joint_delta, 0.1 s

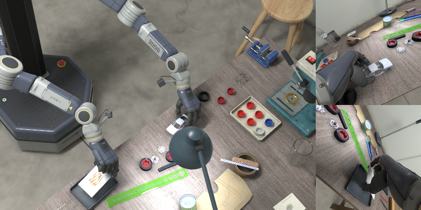R joints 11 94 -120 40 72 -42 32, 774 -191 59, 17 -36 -91, 98 18 12, 34, tips 15 16 124, 15 83 125, 6 46 63, -10 42 56, -22 42 51. L joints 14 73 -50 22 65 -43 -3, 791 195 25, 12 -27 -96, -99 4 -14, 31, tips 15 -21 125, 20 -67 125, 4 -67 125, -12 -65 121, -28 -63 109. Torso joints 429. Camera 1380 -635 1747, -35 39 -85, 67 74 7

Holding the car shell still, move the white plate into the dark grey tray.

R498496483478525503489485t501515498i501483498m500500500r500500501l501500500 L497501502493502503495485t499484497i500508498m500504499r500502499
